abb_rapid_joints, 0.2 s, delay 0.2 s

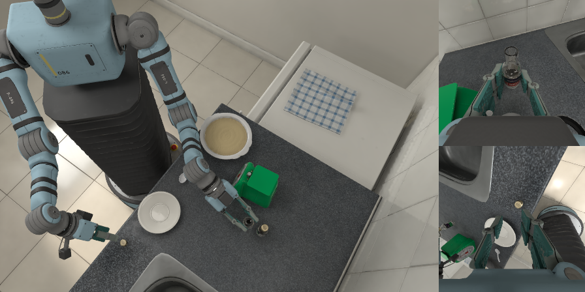R joints 56 -15 49 13 -95 -138, 551 -2 115, 11 39 -91, -44 -81 -40, 36. L joints 29 15 82 -23 -64 29, 586 430 131, 65 56 -51, 57 -81 -15, 32. Torso joints 450. Camera 757 306 1106, -41 8 -91, 18 98 1
T_ROB_R: MoveAbsJ [56.4,-14.8,49.3,13.0,-95.0,-138.4], vmax, fine, tool0;
T_ROB_R: g_MoveTo 36.4;
T_ROB_L: MoveAbsJ [29.4,14.6,82.1,-22.7,-64.2,29.5], vmax, fine, tool0;
T_ROB_L: g_MoveTo 31.7;
Set_torso [450.0];

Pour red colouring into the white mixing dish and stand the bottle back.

T_ROB_R: MoveAbsJ [56.5,-14.7,49.1,13.2,-95.0,-138.4], vmax, fine, tool0;
T_ROB_L: MoveAbsJ [34.4,14.6,56.7,-21.5,-38.9,39.1], vmax, fine, tool0;
T_ROB_L: g_MoveTo 0.0;
